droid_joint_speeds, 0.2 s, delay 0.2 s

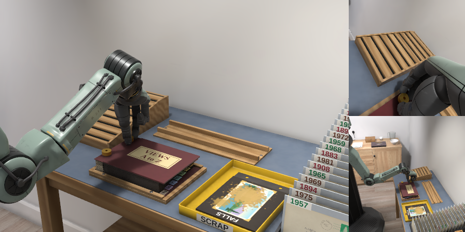R joints -37 16 103 22 -89 -32, 468 403 66, -1 0 -100, 27 96 0, 16, tips 19 39 149, 31 75 150, 8 74 150, -13 48 80. Torso joints 625. Base. Camera 394 -822 666, 14 90 -41, 99 -17 -2

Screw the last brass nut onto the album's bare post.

[-0.33, -0.14, 0.20, -0.91, 0.16, 1.28, 1.00, 0.002, 0.012, -0.006, -0.002, -0.005, -0.003, 0.000, -0.005, -0.002, 0.000, 0.000, -0.013, 0.000, 0.000, 0.000, 0.00]
